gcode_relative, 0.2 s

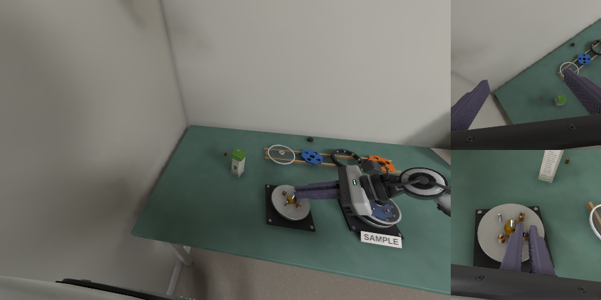R 446 -188 67, 19 72 -66, 97 -25 0, 11. L 586 184 602, 57 -31 -76, -48 -88 0, 128. Base. Camera 151 13 517, 71 11 -70, 16 -99 0

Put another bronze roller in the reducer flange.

T1 G91 G1 X0.0 Y0.0 Z0.0 A-0.2 B-0.1 C0.1 S25.5
